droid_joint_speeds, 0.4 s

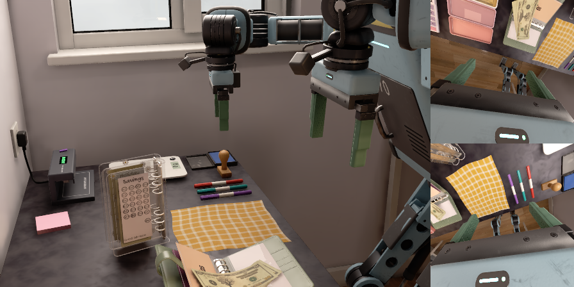R joints 112 22 -83 95 -91 96 -107, 494 -65 233, 0 0 -100, 0 -100 0, 110. L joints 17 107 19 127 112 -85 53, 359 377 312, 4 -6 -100, 23 -97 6, 110. Torso joints 429. Base. Camera 600 1080 561, -7 -94 -32, -100 9 -2

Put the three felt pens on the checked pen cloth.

[0.00, 0.00, 0.00, 0.00, 0.00, 0.00, 0.00, 0.00, 0.55, -0.35, -0.61, -0.05, -0.16, -0.07, 0.11, 0.00, 0.001, 0.000, 0.000, 0.000]
